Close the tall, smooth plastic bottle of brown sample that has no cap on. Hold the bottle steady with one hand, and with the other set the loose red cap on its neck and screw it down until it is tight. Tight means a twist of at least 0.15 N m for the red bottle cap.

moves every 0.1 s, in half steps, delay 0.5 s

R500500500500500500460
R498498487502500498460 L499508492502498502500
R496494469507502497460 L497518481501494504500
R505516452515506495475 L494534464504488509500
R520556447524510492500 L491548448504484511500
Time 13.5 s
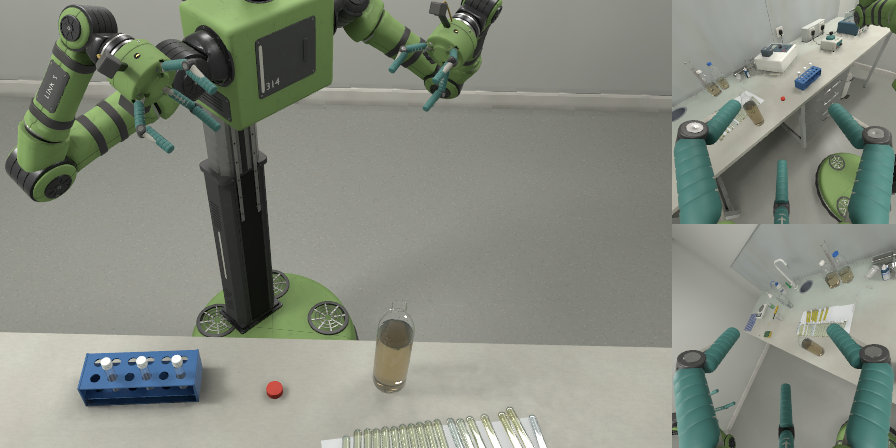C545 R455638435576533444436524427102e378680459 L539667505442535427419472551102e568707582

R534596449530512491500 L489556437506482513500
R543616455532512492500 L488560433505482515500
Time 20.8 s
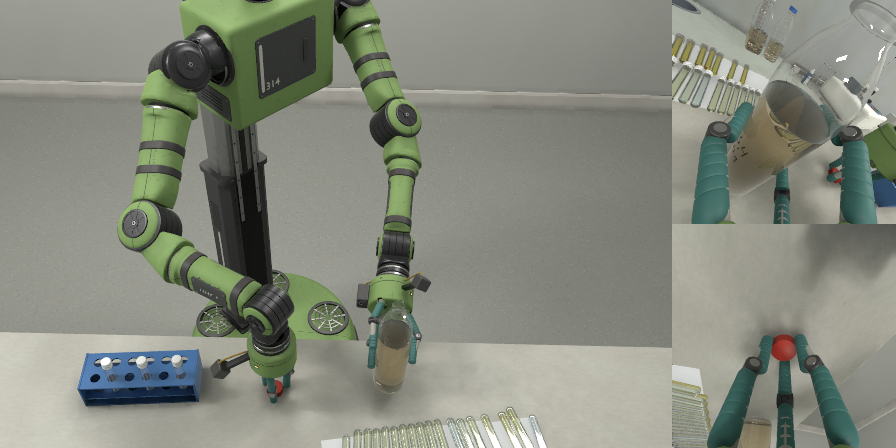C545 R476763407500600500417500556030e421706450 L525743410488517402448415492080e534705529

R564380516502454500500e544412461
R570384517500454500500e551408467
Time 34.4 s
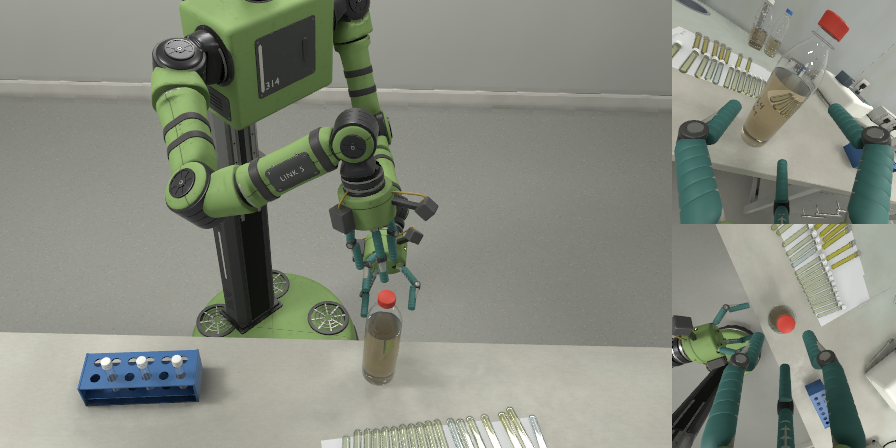C545 R519696423521596479518475405052e448677440 L524739435488518402448415491101e524732559

L498500500
hold
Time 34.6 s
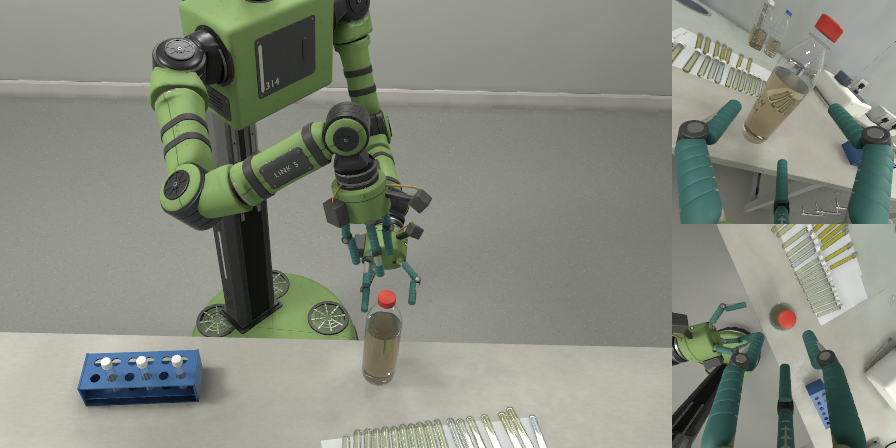C545 R518695424522595478517474405052e446677440 L524738437488518402448415491101e524733562

hold
hold
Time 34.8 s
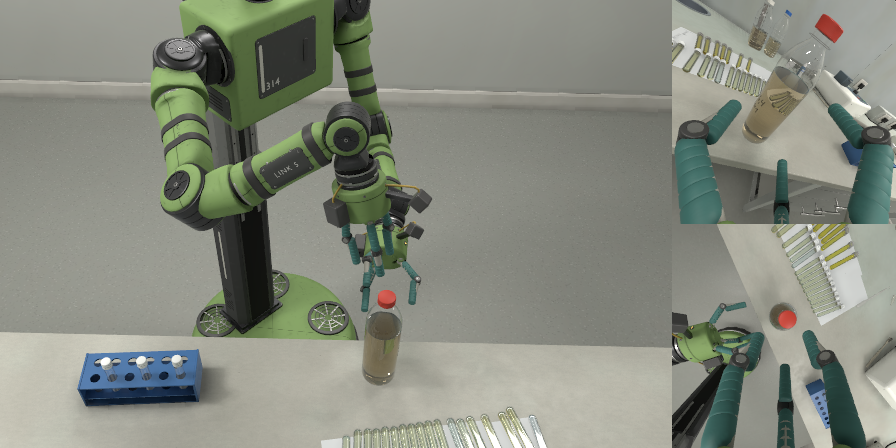C545 R518695424522595478517474405052e446677440 L524738437487518402448415491101e524733562

hold
hold
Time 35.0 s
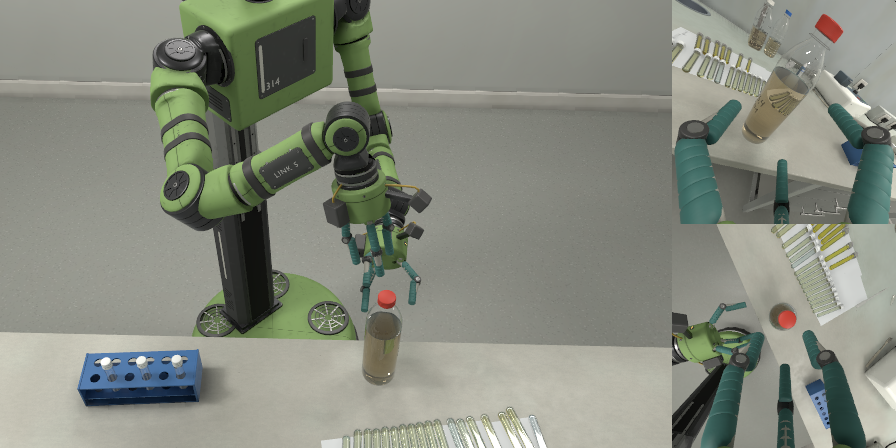C545 R518695424522595478517474405052e446677440 L524738437487518402448415491102e524733562

R500500500
hold
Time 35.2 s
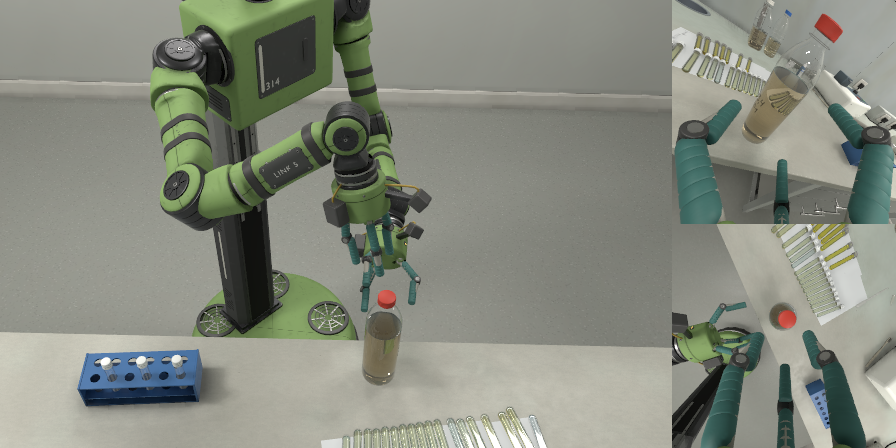C545 R518695424522595478517474405052e446677440 L524738437487518402448415491102e524733562

hold
hold
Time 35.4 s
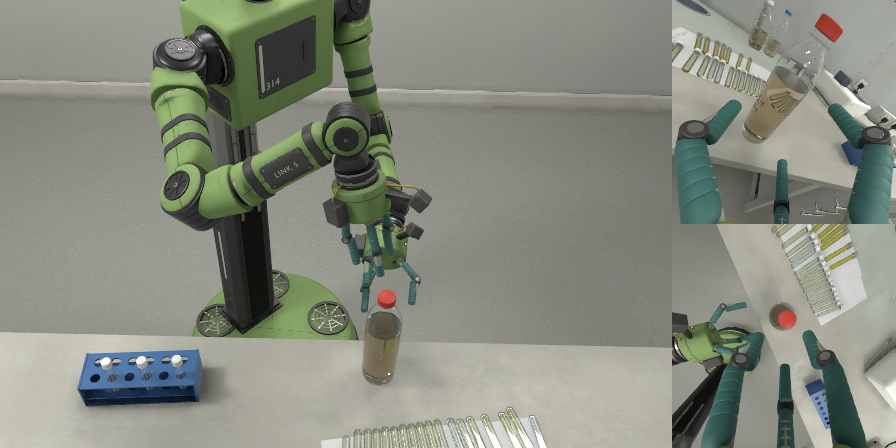C545 R518695424522595478517474405052e446677440 L524738437487518402448415491102e524733562

done
